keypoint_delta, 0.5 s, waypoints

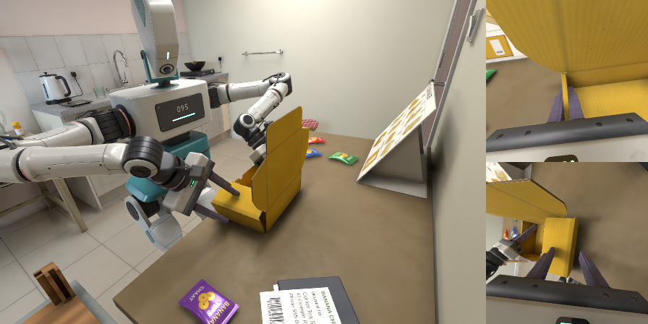R -65 373 491, 50 77 40, -44 62 -65, 62. L 139 430 666, 60 69 -40, -55 -1 -83, 9. Camera 451, -3 45 89, 100 7 0

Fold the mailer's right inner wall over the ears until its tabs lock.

R538487555493543459477511435 L498500500506499505497499490
